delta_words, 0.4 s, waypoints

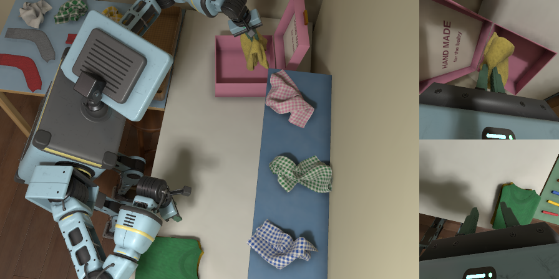R -126 1429 433, 26 97 -3, 36 -13 -92, 49. L 157 1325 1077, 41 91 7, -90 41 -15, 8. Base. Camera 2399, -1 90 44, 100 1 0

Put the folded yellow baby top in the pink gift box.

R right 0 L right 24 down 1 away 39 tipaway 1 cw 10 close 1 B500500500
